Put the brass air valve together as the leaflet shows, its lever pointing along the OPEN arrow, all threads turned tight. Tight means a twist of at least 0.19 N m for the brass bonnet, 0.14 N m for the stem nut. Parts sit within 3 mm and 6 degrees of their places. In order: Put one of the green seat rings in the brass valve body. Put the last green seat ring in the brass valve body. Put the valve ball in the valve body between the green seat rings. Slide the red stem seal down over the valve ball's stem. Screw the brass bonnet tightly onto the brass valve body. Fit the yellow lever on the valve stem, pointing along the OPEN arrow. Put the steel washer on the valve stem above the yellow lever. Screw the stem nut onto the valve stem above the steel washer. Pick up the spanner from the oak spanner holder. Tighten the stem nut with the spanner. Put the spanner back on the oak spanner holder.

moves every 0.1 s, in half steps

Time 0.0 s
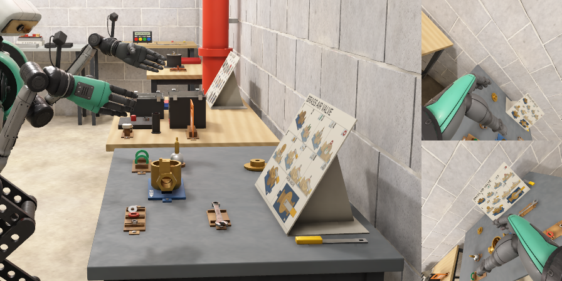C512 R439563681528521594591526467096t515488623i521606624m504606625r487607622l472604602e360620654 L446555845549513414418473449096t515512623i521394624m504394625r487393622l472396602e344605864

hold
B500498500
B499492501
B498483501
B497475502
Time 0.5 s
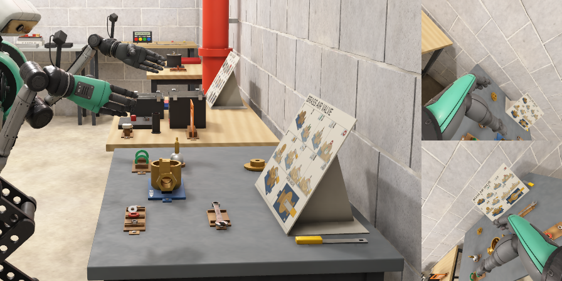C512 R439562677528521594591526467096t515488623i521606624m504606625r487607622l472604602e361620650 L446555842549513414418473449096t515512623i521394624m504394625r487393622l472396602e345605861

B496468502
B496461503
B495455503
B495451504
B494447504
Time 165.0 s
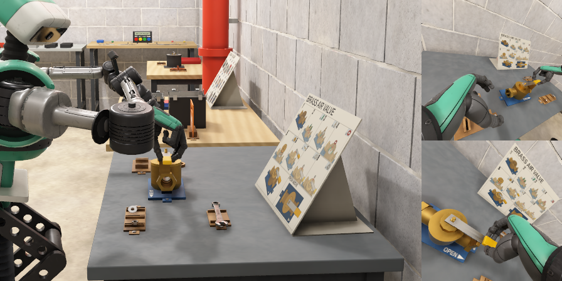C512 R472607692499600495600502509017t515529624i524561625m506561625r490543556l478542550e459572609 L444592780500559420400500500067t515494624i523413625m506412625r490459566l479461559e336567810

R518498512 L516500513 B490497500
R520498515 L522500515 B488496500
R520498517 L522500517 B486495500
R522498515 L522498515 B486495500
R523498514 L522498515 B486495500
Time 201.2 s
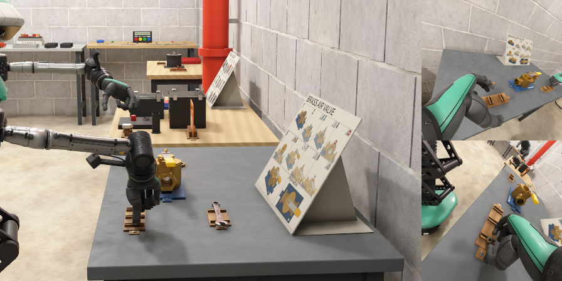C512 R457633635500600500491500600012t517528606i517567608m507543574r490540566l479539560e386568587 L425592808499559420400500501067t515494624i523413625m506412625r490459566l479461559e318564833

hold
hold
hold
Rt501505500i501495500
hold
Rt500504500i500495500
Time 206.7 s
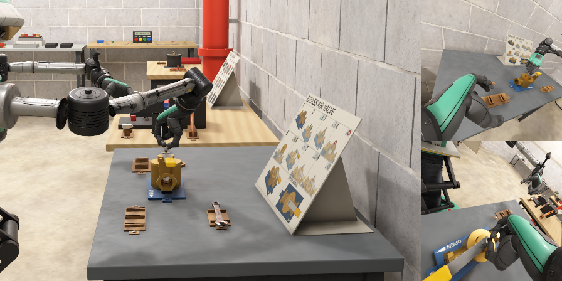C512 R470608719496600497436500577002t518534607i519556608m507545563r490542556l478542551e429570650 L425592808499559419400500501067t515494624i523413625m506412625r490459566l479461559e318564833

R499502498
R499504498
hold
R500502500500506500500
R502502499500532500500
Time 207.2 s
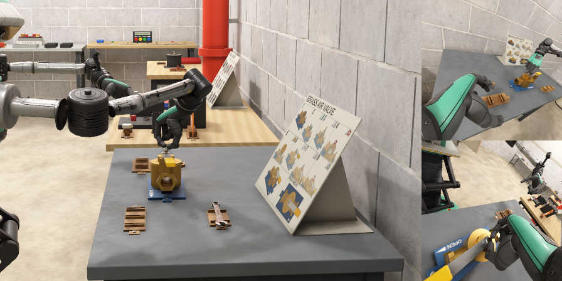C512 R470609719496600497437500578002t518534607i519556608m507545563r490542556l478542551e429570649 L425592808499559419400500501067t515494624i523413625m506412625r490459566l479461559e318564833

R503502497500562500500
R504502494500588500500e482508403
R504502494500604500500
R504502494502608499500
R504502494502604499500
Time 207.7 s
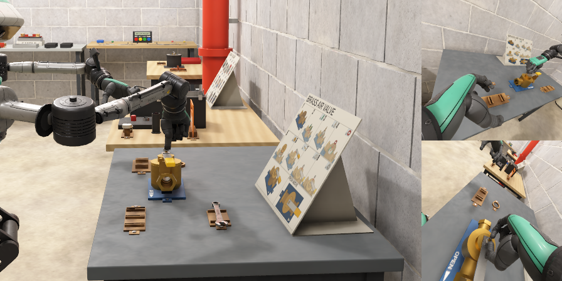C512 R471609718496600500511500599002t518534607i519556608m507545563r490542556l478542551e424571627 L425592808500559419400500501067t515494624i523413625m506412625r490459566l479461559e318564833

R502502495502600499500
R500504496502598499500
R499504494500600500500e498498494
R499504494500602500500
R498504496500606500500
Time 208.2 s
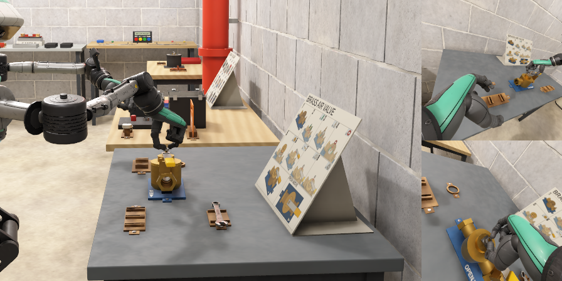C512 R470609717498600504586499551002t518534607i519556608m507545563r490542556l478542551e422569622 L425592808499559419400500501067t515494624i523413625m506412625r490459566l479461559e318564833

R498504496500610500500
R498504496498612501500e528488581
R497504497498612501500
R497504499498612501500e522480602
R496504500498612501500e516456602
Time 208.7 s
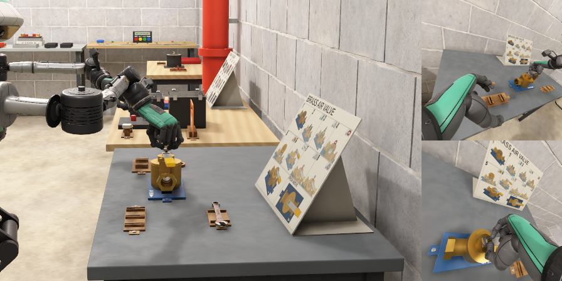C512 R469609716503600505589500454002t517533607i519556608m507545563r490542556l478542551e428567642 L425592808500559420400500501067t515494624i523413625m506412625r490459566l479461559e318564833

R496504500496606502500e507440597
R498504501496594502500e498444586
R500502500498568501500e494458561
R502502499498534501500
Rt502505497r500501499
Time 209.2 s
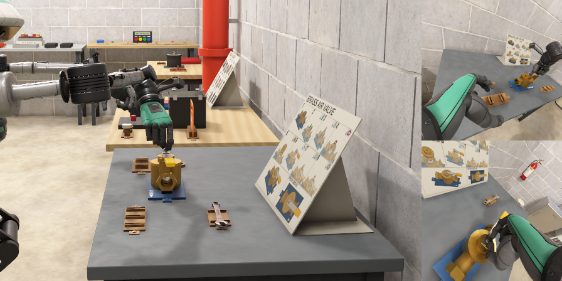C512 R468609717506600501538498408002t517533607i519556608m507545563r490542556l478542551e428555660 L425592808500559419400500501067t515494624i523413625m506412625r490459566l479461559e318564833

R503502497499502503500
hold
Rt501503499i500497499
Rt500501500i500499500e498490501
R503502497501502502500t500499500i500501500
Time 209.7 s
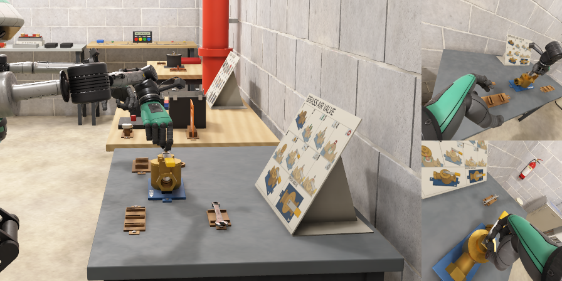C512 R468609717506600500537498407002t517533607i519556608m507545563r490543556l478542551e428554661 L425592808500559419400500501067t515494624i523413625m506412625r490459566l479461559e318564833

Rt500498500i500502500e497488499
R502504499500484504500t501497500i500503500e497474497
R503506503497454508500t501497500i500504500
R503506503495426509500t500495500i499507500m500499504r500498504l500499501
R503504501496408506500t500497500m500499506r500499504l501498505e498482434
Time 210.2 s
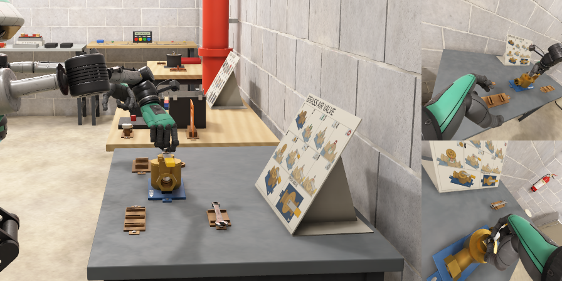C512 R469611717501600500563499423009t517529607i519561608m507545564r490542556l478542551e428550656 L425592808499559419400500501067t515494624i523413625m506412625r490459566l479461559e318564833

R504498498499398503500t500501500m500500506r500499507l500499504
R501498497500396500500m500500506r500499505l501498504e488486407
R502498499500396500500i500500499m499499505r500500503l501498503
R502500499500396500500m499499504r500500502l501499504
R503496501502396499500m500500502r500500502l500500502e477512416
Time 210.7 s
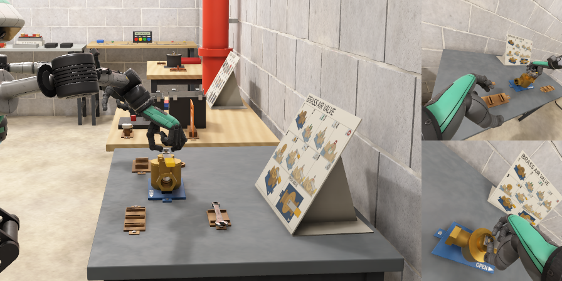C512 R470611717500600499600500507009t517529607i518565608m506543573r490541564l479539558e425548633 L425592808499559419400500501067t515494624i523413625m506412625r490459566l479461559e318564833

R503498501501394502500
R503498501501398502500r500500501l500500501
R503500501503408501500
R503498501503416501500
R503500501503418501500e504526500
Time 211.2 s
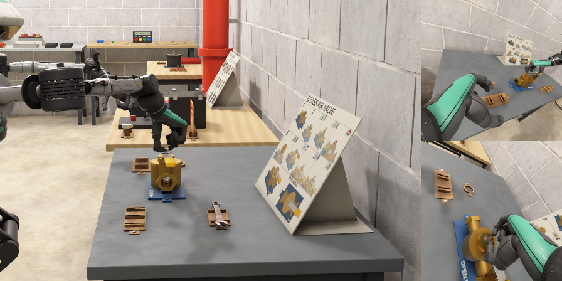C512 R470610717500600499557501582009t517530607i518565607m506544574r490541566l478539559e421554621 L425592808499559419400500501067t515494624i523413625m506412625r490459566l479461559e318564833

R503500501502424499500
R501498502502450499500
hold
R500500500500496500500
hold
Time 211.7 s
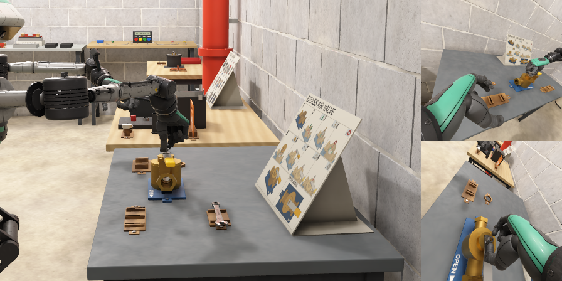C512 R470610718501600500523500597009t517530607i518565607m506544574r490541566l478539560e422558623 L425592808499559419400500501067t515494624i523413625m506412625r490459566l479461559e318564833

hold
R497500499500518500500t501502500i500498501
R497500497500536500500t500505500i500495501
R498498496500542500500i500495500
R499498498500540500500i500494500e493474494
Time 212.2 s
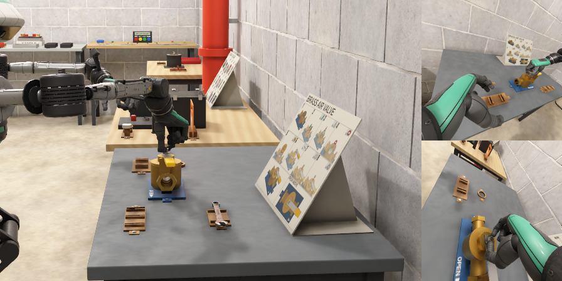C512 R470611717501600500542500591004t517534607i518561608m506544574r490541566l478539560e421556621 L425592808499559419400500501067t515494624i523413625m506412625r490459566l479461559e318564833

R498500501500526500500i500494500
R498500501500514500500t500498499i500498499
R499502498500534500500t501501498i501497497m500500499r500500499l501501499
R498504496500566500500t501505496i501495495m500500497r500500497l501500497
R497502497500590500500t501506497i501494497l501500497e509494522
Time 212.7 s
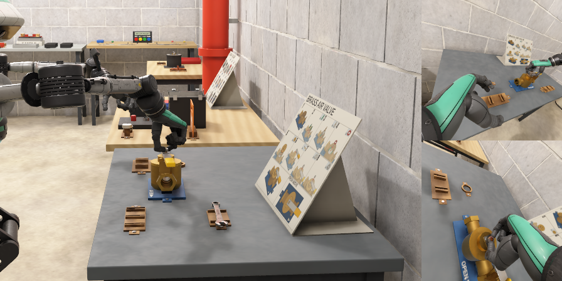C512 R470611717500600499565500576002t517533606i518558607m506544573r490541565l479539559e421551622 L425592808499559419400500501067t515494624i523413625m506412625r490459566l479461559e318564833

R497500499500602500500t501507497i501493497m500500497r500500497
R497500499500608500500t501506498m500500497r500500497l501500497
R497500499500610500500m500500497
R496500500500610500500m500500497r500500497l500500498e522488593
R496500502498610501500m500500497l500500498e516482604
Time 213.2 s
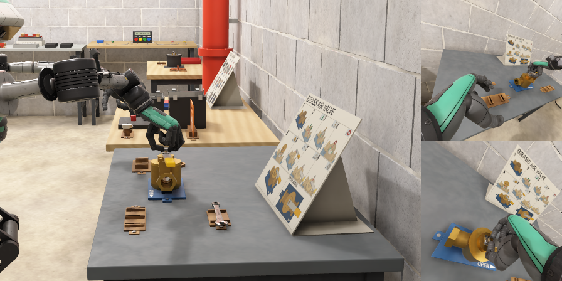C512 R469611717500600500598500480001t517534606i519557607m507544568r490540560l479539554e426550638 L425592808499559420400500501067t515494624i523413625m506412625r490459566l479461559e318564833

R496500502498610501500m500500497r500501497l500501498
R496500502498606501500e505498602
R496500502498598501500m500501497l500501499e492478593
R498500501498582501500r500501499l500501499e488476584
R498498501501550502500
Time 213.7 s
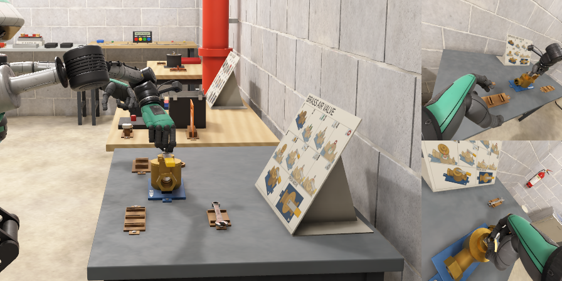C512 R468611717501600499551499414001t517534606i518557607m507545564r490541557l479540552e426546663 L425592808499559420400500501067t515494624i523413625m506412625r490459566l479461559e318564833

hold
R500500500501504502500r499501499l500501499
hold
hold
Rt501505498i501495498
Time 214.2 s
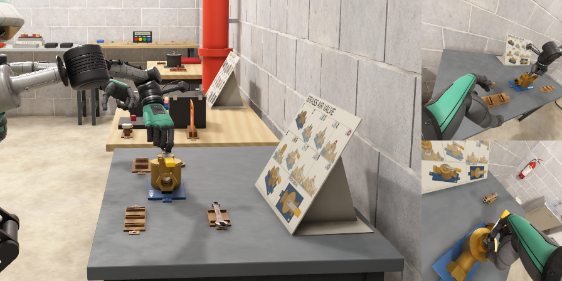C512 R468611717500600499537499407002t517534606i518557608m507545563r490543556l478542551e426546665 L425592808499559419400500501067t515494624i523413625m506412625r490459566l479461559e318564833

Rt500502499i500498499
Rt500499500i500501500
R501500497500494500500t500498500i500501500
R501498497500466500500t500498501i500502500
R501496497500432500500t500497501i500502500e499476448
R503498497500408500500t500496500i499504500
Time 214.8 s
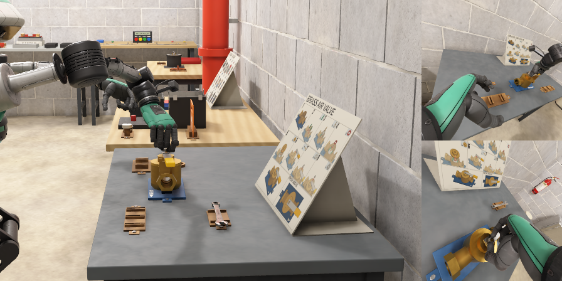C512 R469611717500600499559499420006t517532607i518560608m507545563r490543556l478542551e426544659 L425592808499559419400500501067t515494624i523413625m506412625r490459566l479461559e318564833

R503498497500396500500e493476412
R502500499500390500500t501499500i500503500m500499504r500499504l500500502
R502498499498388501500i500502500m500499506l500499503e484496398
R503498501500388500500m500500506r501497504l501498506
R503498501501390502500m500500506r500499505l501499503
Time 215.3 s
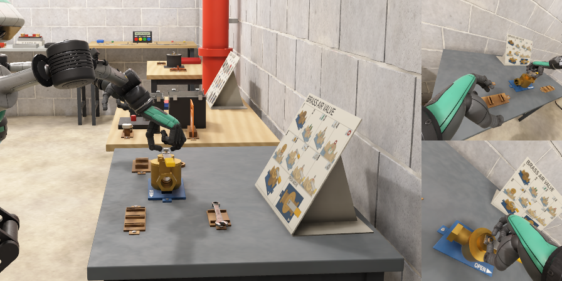C512 R469610717500600499600500508010t517529607i518564608m507544568r490541560l478540554e423541634 L425592808499559419400500501067t515494624i523413625m506412625r490459566l479461559e318564833

R502500499501396502500m500500505r500499505e482524427
R504498500502404499500r500501503l500500502
R504498500502410499500m500500502r500500502
R503500501501414502500r500500502
R503498503501418502500l500500502
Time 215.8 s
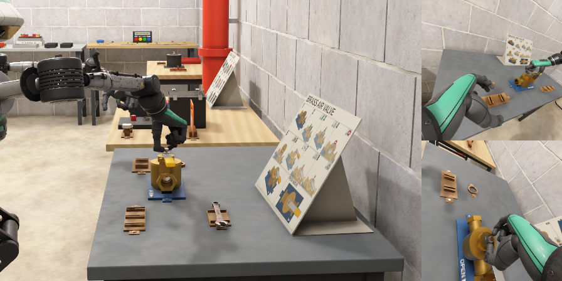C512 R470610717501600498550501586010t518529607i518565608m507544574r490540566l478540558e420549622 L425592808500559419400500501067t515494624i523413625m506412625r490459566l479461559e318564833

R502500504503414501500e514566507
R501500502501408502500e523584527
R500502500501402502500l501499501
R499502503500396500500
R498498505502396499500
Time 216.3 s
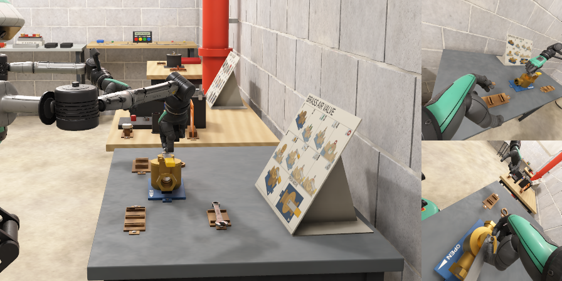C512 R470611718500600499474501597010t518529607i518565608m507544574r490540566l479539560e426564632 L425592808499559420400500501067t515494624i523413625m506412625r490459566l479461559e318564833

R497500503500404500500
R496500502500430500500
R498498501499468498500
R499498498497492499500
hold
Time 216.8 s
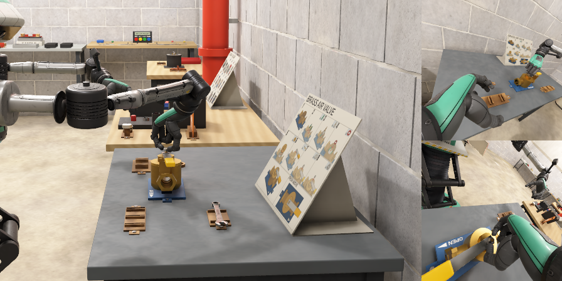C512 R469610718500600500431500572010t518529607i518565608m507544574r490540566l479539560e429566647 L425592808499559420400500501067t515494624i523413625m506412625r490459566l479461559e318564833

hold
R502500499500514500500t500505500i500495500
R504500500500526500500e496494471
R504500498500530500500i501495500
R501498497500528500500t500502500i501495500
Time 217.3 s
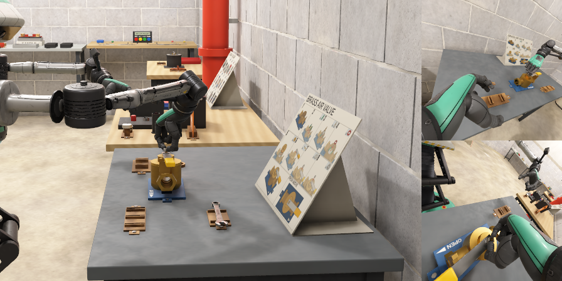C512 R470610718500600500444500583003t518534607i518560608m507544574r490540566l479539560e428565642 L425592808499559419400500501067t515494624i523413625m506412625r490459566l479461559e318564833

R499500498500518500500i500500499
R501500497500512500500t500502500
R503502497500534500500t500499499i500497499
R501504497499564498500t500502498i501493498m500500499r500500498l500500498
R500502496499586498500t501505497i502491497m500500497r500500497l500500497e476484423
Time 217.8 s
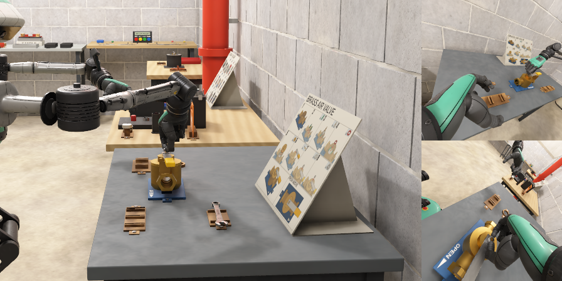C512 R470611718500600499479501598002t517535606i518559608m507544573r490540565l479539559e426565633 L425592808499559419400500501067t515494624i523413625m506412625r490459566l479461559e318564833

R502500495502598499500t501506497i502491496r500500497l501500497
R502500495502596499500i501492496m500500497r500500497l501501497
R500500496502590499500t501506497i501492496m500500497r500500497e482464462
R500500496502588499500m500500497r500500497l500500498
R500500496502588499500m500500497r500500497l500500498e496482495
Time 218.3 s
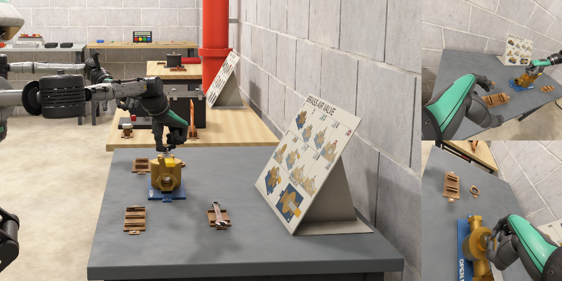C512 R470611717500600499560500580001t518535605i519558608m507544568r490540561l479540555e421557621 L425592808499559419400500501067t515494624i523413625m506412625r490459566l479461559e318564833

R498500496500590500500m500500497l500500498
R499502498500596500500m500500497r500501497l500501498
R499502498500602500500
R499500498500606500500m500501497l500501498
R500500500500606500500r499501499
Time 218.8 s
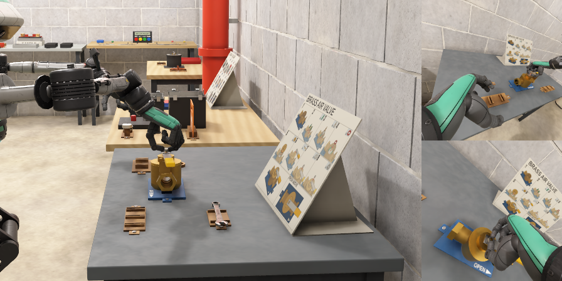C512 R469611717500600500600500502001t518534606i519557608m507545564r490541557l478541551e425555630 L425592808499559419400500501067t515494624i523413625m506412625r490459566l479461559e318564833

R498500501499604498500e521488595
R498500501500604500500
R500502500500606500500r500502499l500501500e509490596
R498502501499602503500e499472598
R501500502499592503500e490460593
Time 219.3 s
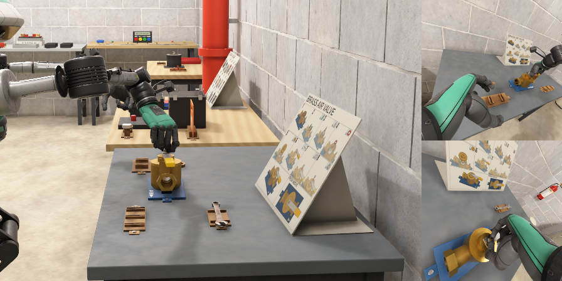C512 R468611717500600499560499420002t518534606i519557608m507545563r490543556l478542551e428551655 L425592808500559419400500501067t515494624i523413625m506412625r490459566l479461559e318564833

R501500502500574500500e488470573
R502500499500542500500
hold
hold
R502500499501502502500t502506497
